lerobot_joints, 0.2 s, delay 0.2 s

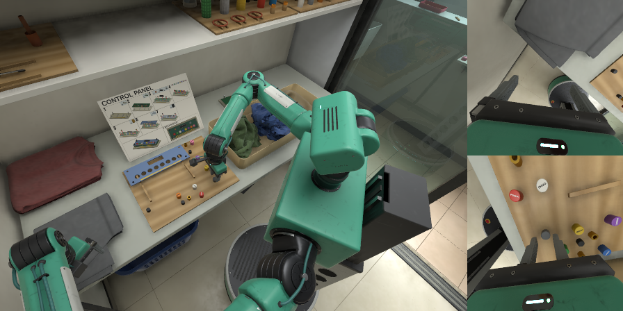R joints 91 32 -98 124 -93 83 34, 431 -77 899, 0 0 -100, 84 -53 0, 32. L joints 116 64 -112 95 101 -90 29, 584 444 1021, 1 0 -100, 0 -100 0, 110. Torso joints 589. Base. Camera 180 417 1752, 20 -59 -78, -91 -40 6
{"right_j1.pos": 91.2, "right_j2.pos": 32.2, "right_j3.pos": -98.0, "right_j4.pos": 124.0, "right_j5.pos": -93.4, "right_j6.pos": 83.3, "right_j7.pos": 34.3, "right_grip.pos": 29, "left_j1.pos": 115.7, "left_j2.pos": 64.5, "left_j3.pos": -111.9, "left_j4.pos": 95.2, "left_j5.pos": 100.6, "left_j6.pos": -90.0, "left_j7.pos": 28.7, "left_grip.pos": 100, "t1.pos": 588.6, "forward.pos": 0.0, "left.pos": 0.0, "turn_left.pos": 0.0}

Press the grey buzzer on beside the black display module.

{"right_j1.pos": 89.2, "right_j2.pos": 32.0, "right_j3.pos": -99.5, "right_j4.pos": 123.2, "right_j5.pos": -96.2, "right_j6.pos": 82.1, "right_j7.pos": 34.1, "right_grip.pos": 29, "left_j1.pos": 115.7, "left_j2.pos": 64.5, "left_j3.pos": -111.9, "left_j4.pos": 95.2, "left_j5.pos": 100.6, "left_j6.pos": -90.0, "left_j7.pos": 28.7, "left_grip.pos": 100, "t1.pos": 588.6, "forward.pos": 0.0, "left.pos": 0.0, "turn_left.pos": 0.0}
